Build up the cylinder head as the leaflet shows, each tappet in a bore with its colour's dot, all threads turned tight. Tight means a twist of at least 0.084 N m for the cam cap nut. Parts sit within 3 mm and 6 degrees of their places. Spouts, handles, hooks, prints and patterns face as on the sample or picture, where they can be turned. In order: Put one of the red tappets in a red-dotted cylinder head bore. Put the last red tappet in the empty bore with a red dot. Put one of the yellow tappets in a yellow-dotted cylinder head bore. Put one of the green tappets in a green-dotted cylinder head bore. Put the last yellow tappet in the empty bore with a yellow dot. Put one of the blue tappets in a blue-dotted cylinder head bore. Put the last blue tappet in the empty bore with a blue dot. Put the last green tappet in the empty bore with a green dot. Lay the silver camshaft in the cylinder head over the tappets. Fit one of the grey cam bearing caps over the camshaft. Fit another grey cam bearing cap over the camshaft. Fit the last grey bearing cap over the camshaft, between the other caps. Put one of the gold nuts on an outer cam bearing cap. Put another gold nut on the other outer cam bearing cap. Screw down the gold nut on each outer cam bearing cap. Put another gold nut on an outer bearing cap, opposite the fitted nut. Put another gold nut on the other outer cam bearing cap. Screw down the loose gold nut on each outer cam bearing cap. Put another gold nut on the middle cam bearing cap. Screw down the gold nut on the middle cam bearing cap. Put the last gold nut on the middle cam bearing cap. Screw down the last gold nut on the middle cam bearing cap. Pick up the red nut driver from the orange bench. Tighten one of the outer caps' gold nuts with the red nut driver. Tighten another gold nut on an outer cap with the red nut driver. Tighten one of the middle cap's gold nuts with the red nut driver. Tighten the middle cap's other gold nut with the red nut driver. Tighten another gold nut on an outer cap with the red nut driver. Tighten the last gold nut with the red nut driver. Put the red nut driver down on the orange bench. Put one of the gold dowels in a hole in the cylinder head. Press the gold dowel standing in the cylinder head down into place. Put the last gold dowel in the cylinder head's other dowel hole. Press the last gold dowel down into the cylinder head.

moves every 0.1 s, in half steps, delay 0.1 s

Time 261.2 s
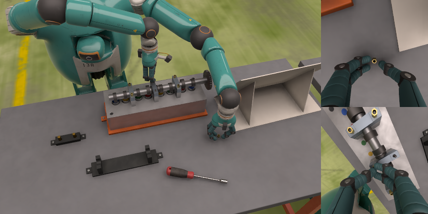C551 R489703454500600500456500410000t500497643i512507646m488505645e421615441 L559741409500600501600500493017t500518645i512484646m488483647e540676480

R503504508500612500500e512476543
R500504507501598502500e509482535
R500504507503582501500 Lm500501500
R500504510503572501500e514476553
R498504511501546502500e513478559
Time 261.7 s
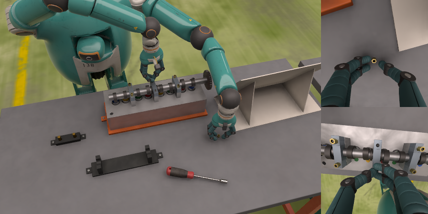C551 R490703453501600500403501475000t500497643i512505646m488505645e424609451 L559741408501600501600500493017t500518645i512484646m488484647e539675480

R499504513501518502500e508490533 Le503502501
Ri500497498m500496499e503500508
Rt500503498 Lm500499500
Rt500503499 Lt500499500
hold
